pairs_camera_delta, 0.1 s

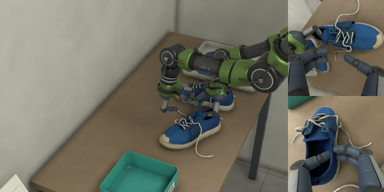R 214 74 1865, -58 80 18, -48 -51 71, 1, tips 0 -14 127, 12 2 127, -12 6 129. L 142 38 1785, 43 59 68, -78 63 -5, 34, tips 0 26 129, 12 -25 131, -12 -25 131. Base. Camera 1213, -1 -81 -59

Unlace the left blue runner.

R: position x=+1 y=+6 z=+4 rotation rx=+0.1 ry=+0.1 rz=+0.1 grip=-1 thumb thumb_x=+0 thumb_y=+14 thumb_z=-9 index index_x=+0 index_y=-7 index_z=-4 middle middle_x=+0 middle_y=-9 middle_z=-5 | L: position x=+0 y=+0 z=+0 rotation rx=+0.1 ry=+0.1 rz=+0.3 grip=-1 thumb thumb_x=+0 thumb_y=-1 thumb_z=+0 index index_x=+0 index_y=+0 index_z=+0 middle middle_x=+0 middle_y=+0 middle_z=+0 | base forward=+0 left=+0 turn_left=+0.0
